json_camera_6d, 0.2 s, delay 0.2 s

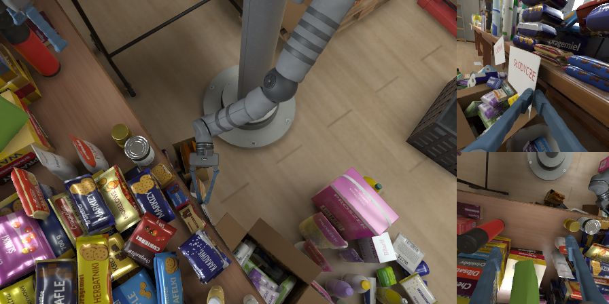R -468 -299 830, 0 30 95, 82 54 -17, 124. L -83 165 1124, -1 99 -14, -100 -2 -4, 0. Camera 1824, 1 -30 -95
{"right": {"position": [-0.468, -0.299, 0.830], "rotation": [0.565, -0.786, 0.251, 0.825, 0.540, -0.166], "gripper": 0.124}, "left": {"position": [-0.083, 0.165, 1.124], "rotation": [0.041, -0.143, -0.989, -0.999, -0.018, -0.039], "gripper": 0.000}}

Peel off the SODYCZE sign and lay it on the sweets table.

{"right": {"position": [-0.468, -0.299, 0.830], "rotation": [0.565, -0.786, 0.251, 0.825, 0.541, -0.166], "gripper": 0.124}, "left": {"position": [-0.084, 0.164, 1.124], "rotation": [0.041, -0.143, -0.989, -0.999, -0.019, -0.038], "gripper": 0.000}}
